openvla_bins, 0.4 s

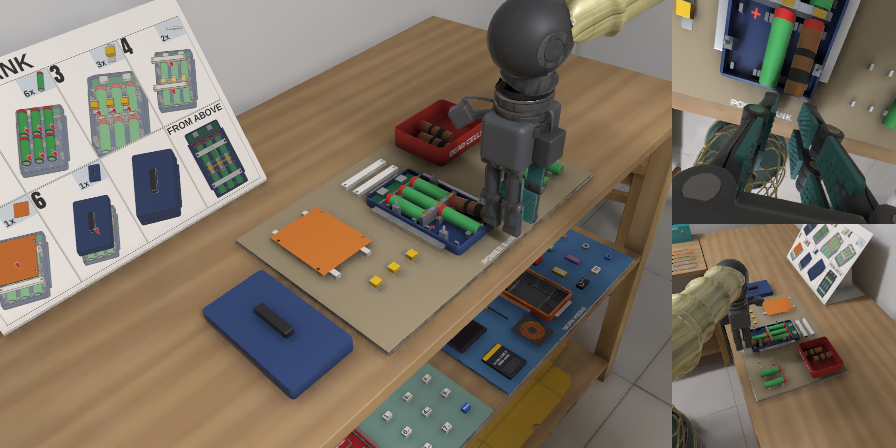R 221 -17 776, 10 76 64, 72 -49 48, 22. Camera 556, -9 -76 -64

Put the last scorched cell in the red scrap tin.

120 124 136 128 128 128 52
